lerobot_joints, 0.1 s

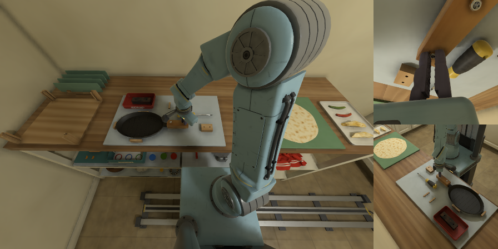R joints -22 18 13 127 -17 42 75, 379 204 70, 0 0 -100, 73 68 0, 7. Torso joints 475. Camera 11 185 590, 55 0 -83, 1 -100 0
{"j1.pos": -21.8, "j2.pos": 17.7, "j3.pos": 12.7, "j4.pos": 126.9, "j5.pos": -17.0, "j6.pos": 41.7, "j7.pos": 74.9, "grip.pos": 10, "t1.pos": 475.2}

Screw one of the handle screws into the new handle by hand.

{"j1.pos": -27.6, "j2.pos": 17.5, "j3.pos": 5.4, "j4.pos": 126.9, "j5.pos": -13.0, "j6.pos": 41.4, "j7.pos": 99.4, "grip.pos": 0, "t1.pos": 475.1}
